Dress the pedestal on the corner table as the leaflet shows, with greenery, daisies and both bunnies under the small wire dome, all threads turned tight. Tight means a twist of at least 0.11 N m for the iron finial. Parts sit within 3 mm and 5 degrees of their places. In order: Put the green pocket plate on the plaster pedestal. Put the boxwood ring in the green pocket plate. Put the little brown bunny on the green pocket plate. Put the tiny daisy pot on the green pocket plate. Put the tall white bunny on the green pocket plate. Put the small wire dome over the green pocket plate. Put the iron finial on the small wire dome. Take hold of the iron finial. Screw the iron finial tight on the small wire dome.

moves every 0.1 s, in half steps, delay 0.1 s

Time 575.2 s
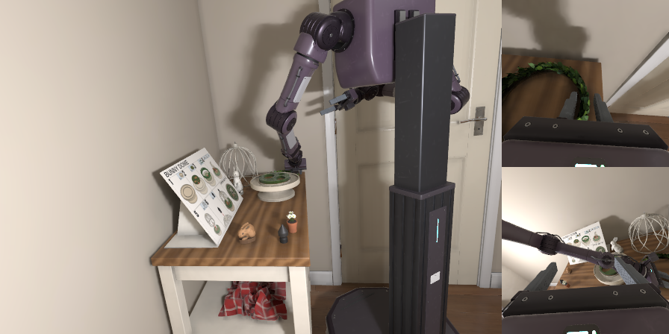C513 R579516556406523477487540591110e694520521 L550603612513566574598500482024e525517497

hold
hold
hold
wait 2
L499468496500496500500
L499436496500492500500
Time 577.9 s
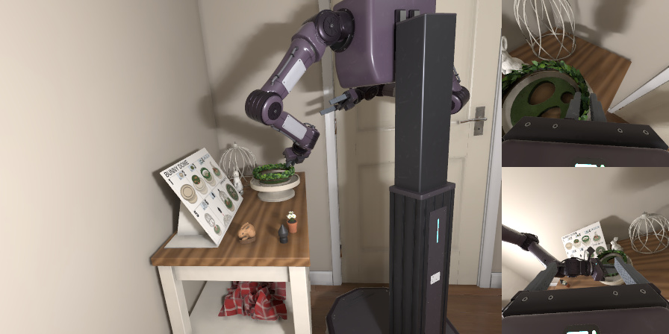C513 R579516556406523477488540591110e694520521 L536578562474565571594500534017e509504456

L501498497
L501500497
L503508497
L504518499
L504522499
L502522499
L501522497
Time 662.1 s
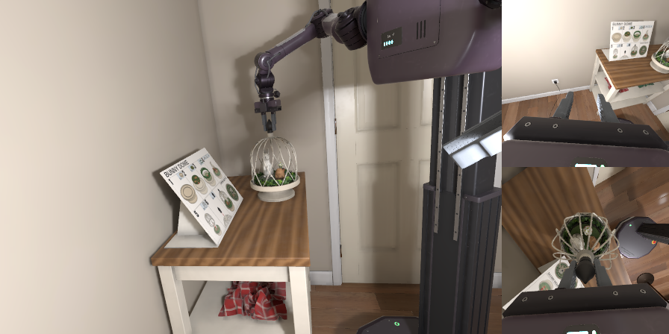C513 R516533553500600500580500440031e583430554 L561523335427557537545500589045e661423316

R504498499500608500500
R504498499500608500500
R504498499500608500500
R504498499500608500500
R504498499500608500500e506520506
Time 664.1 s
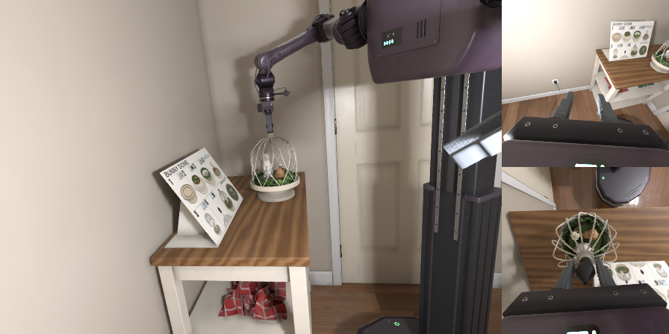C513 R516534553500600500500500400039e584435555 L561523335427557537545500589045e661423316

R503498501500392500500
R502498499500392500500
R502498499500392500500e497490497
R502498499500392500500
R503498501501392502500
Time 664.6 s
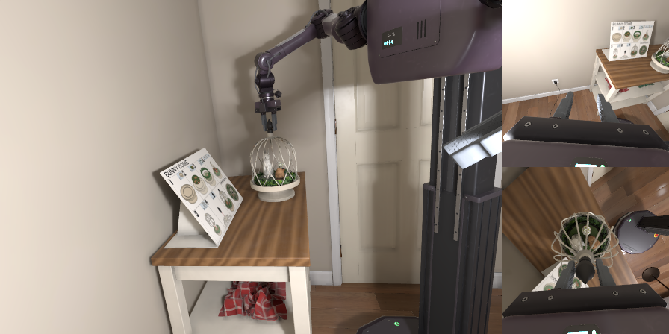C513 R516533553500600500586500449039e583431554 L561523335427557537545500589045e661423316

R504500501501392502500
R504500499500392500500
R502498499500392500500
R502498499501394502500e494486494
R502498499501394502500
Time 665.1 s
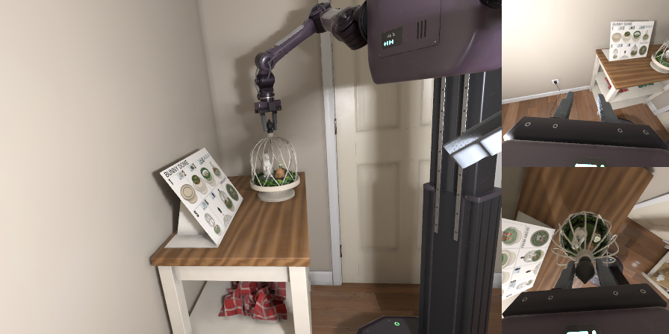C513 R516534553500600500587500549039e581426552 L561523335427557537545500589045e661423316

R502498499500392500500
R504498501500392500500
R503498501501392502500
R502498499501392502500e491484491
R502500499500392500500
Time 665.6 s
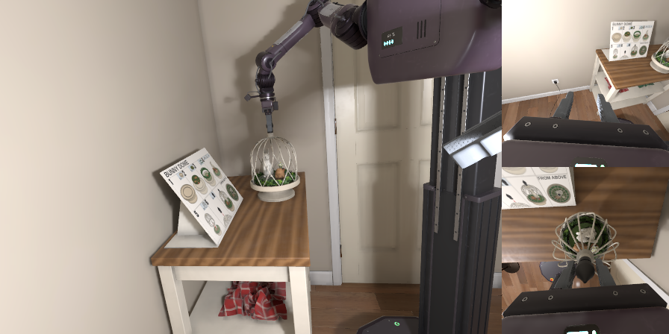C513 R516533553499600500501500600039e578420549 L561523335427557537545500589045e661423316

R502498499500394500500
R503498501500394500500
R502498499500396500461
R502498499501420502500
R504498501500448500500
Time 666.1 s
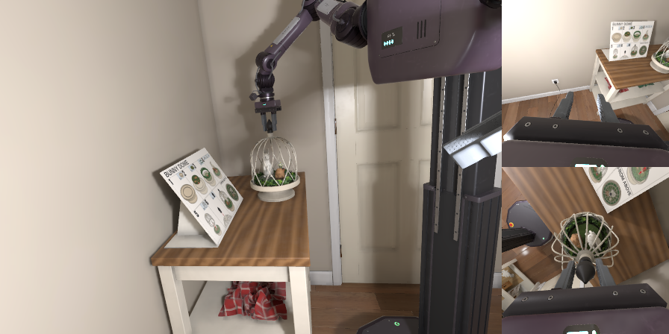C513 R516533553500600500417500555039e574414546 L561523335427557537545500589045e661423316

R504500501500474500500
hold
hold
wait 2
R504500499500544500500
R504500499500588500500e516524518
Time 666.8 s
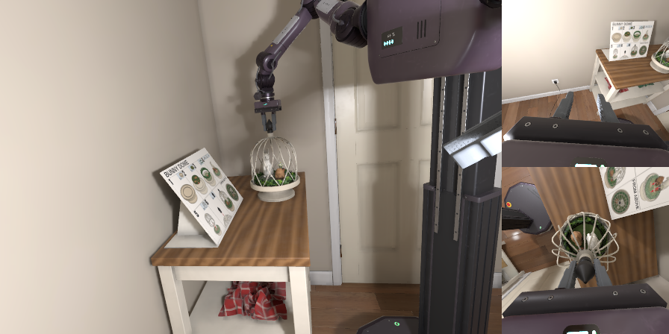C513 R516533553500600500409500540031e573413544 L561523335427557537545500589045e661423316

R504500499500602500500
R504500501500604500500
R504500501500604500500
R504500499500602500500
R504500499498602501500
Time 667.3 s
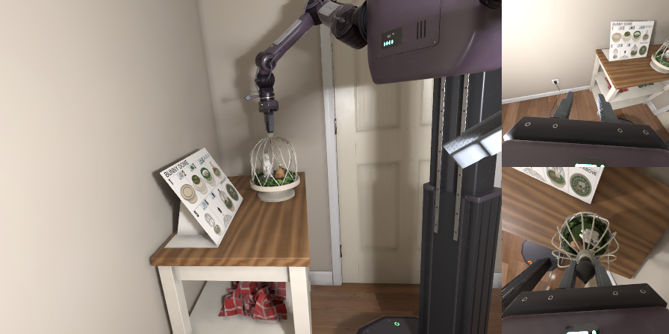C513 R516533553500600500478500598031e577419548 L561523335427557537545500589045e661423316

R504500499498604501500
R504500499500604500500
R504500499500604500500e511526513
R504500499498602501500
R504502499498602501500
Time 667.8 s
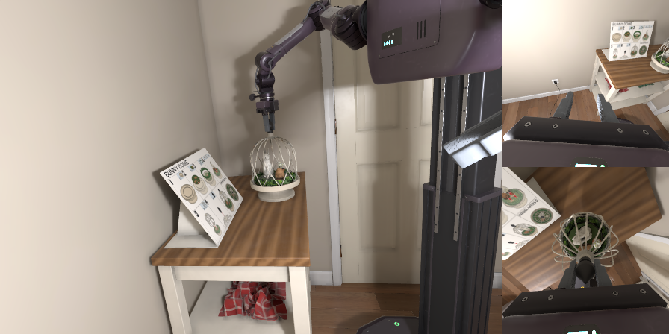C513 R516533553500600501570500571031e580424552 L561523335427557537545500589045e661423316

R504502499500604500500
R504502499500604500500
R504502499500602500500
R504502499500602500500
R504502499500604500500
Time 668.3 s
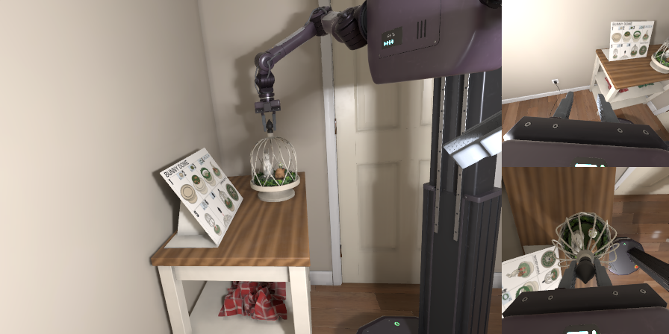C513 R516534553500600500598500480031e582429553 L561523335427557537545500589045e661423316

R504502499500604500500e507522508
R504502499500602500500
R504502499500602500500
R504502499500604500500
R504502499501600502500
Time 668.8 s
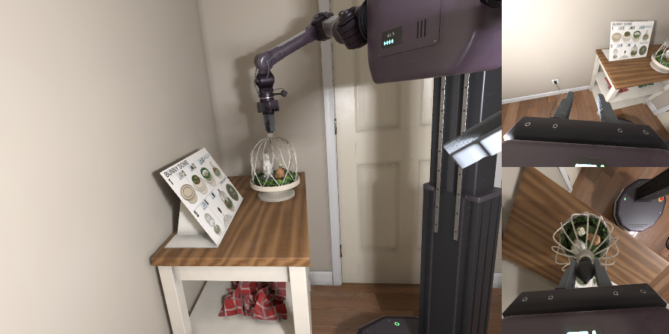C513 R516534553501600500537500407031e583433555 L561523335427557537545500589045e661423316

R504502499501588502500
R504502499500576500500
R504502499500570500500e503514503
R502502499498568501500
R502502499498570501500
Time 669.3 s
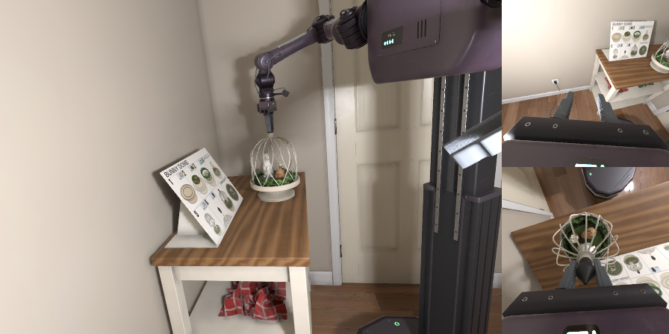C513 R517534553500600501458501409032e585436556 L561523335427557537545500589045e661423316

R501500502500564500500
R503500501500540500500
hold
hold
R503500501500528500500
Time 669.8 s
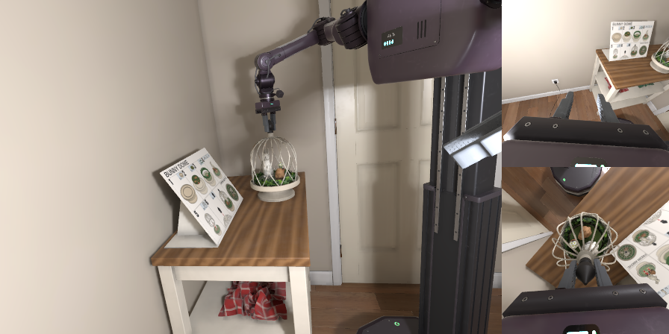C513 R516534553500600500424500435031e585438556 L561523335427557537545500589045e661423316

R503500501500548500500
R503500501500534500500
hold
hold
R502500499501502502515
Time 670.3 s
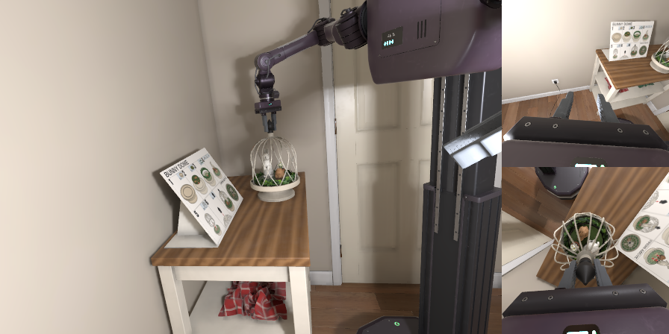C513 R517534553500600500411500454031e585438556 L561523335427557537545500589045e661423316

hold
hold
hold
R503494501
R503468501
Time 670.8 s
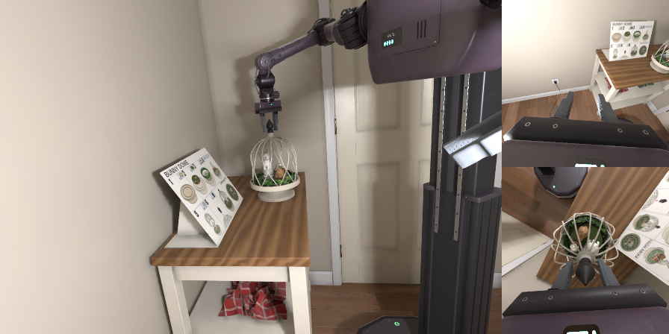C513 R516534553500600500411500455046e585438556 L561523335427557537545500589045e661423316

R502438499e509478495
R502414499e509454489
R503406503e504436482
R496408518e497432478
R485416539e484432472 L502500499
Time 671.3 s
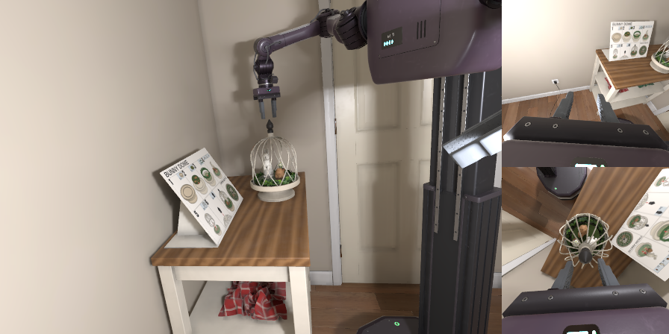C513 R516517554500600500411500455046e588429554 L561523335427557537545501589045e661423316

R478424554e472430465
R475432559e464434461
R479444551e465452470
R487458538e472470478
R496478520e485484486
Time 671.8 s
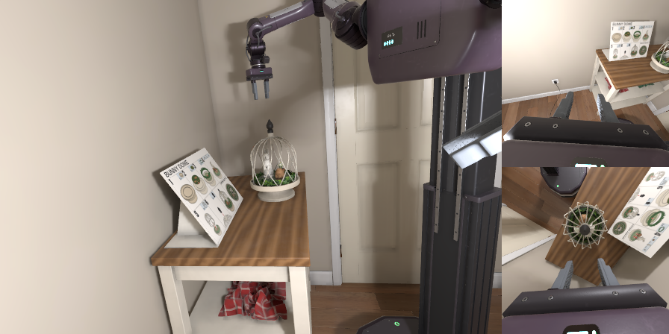C513 R510497567500600500411500455046e581411545 L561523335427557537545500589045e661423316

R502492506
hold
hold
hold
hold
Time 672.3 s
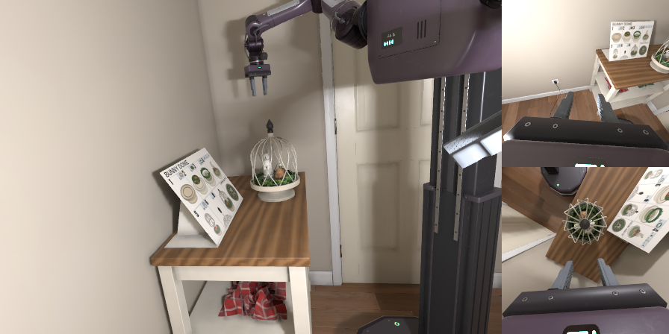C513 R510494569500600500411500455046e579409543 L561523335427557537545500589045e661423316

hold
hold
hold
hold
hold
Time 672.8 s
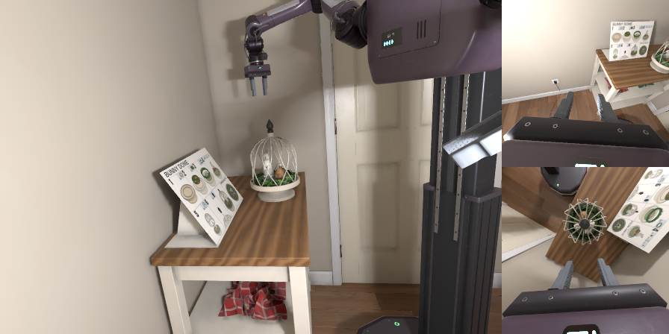C513 R510494569500600500411500455046e579409543 L561523335427557537545500589045e661423316

hold
hold
hold
hold
hold
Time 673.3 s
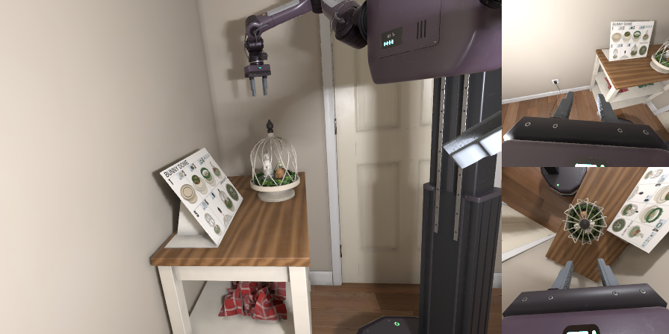C513 R510494569500600500411500455046e579409543 L561523335427557537545500589045e661423316

done
